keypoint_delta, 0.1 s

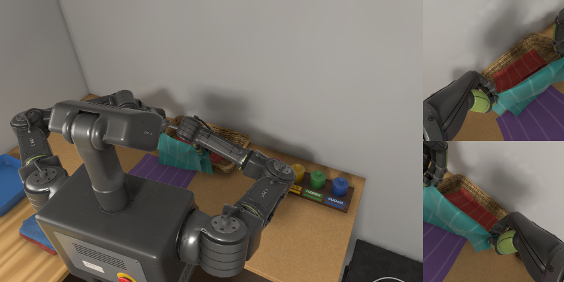R -73 836 890, -3 100 3, 42 -1 91, 0, tips 16 43 122, 21 57 125, 5 58 124, -13 54 121, -28 56 110. L -239 825 997, 5 100 -3, -54 0 -84, 0, tips 16 -46 122, 21 -58 125, 3 -53 124, -13 -51 122, -27 -53 109. Base. Camera 971, -3 66 75, 100 5 0

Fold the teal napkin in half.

R505507514500500501500500501t502516493i499490496m500495498r500501500l500500500 L508504517500501501500501501t501487495i500513495m501504498r500500500l500500500
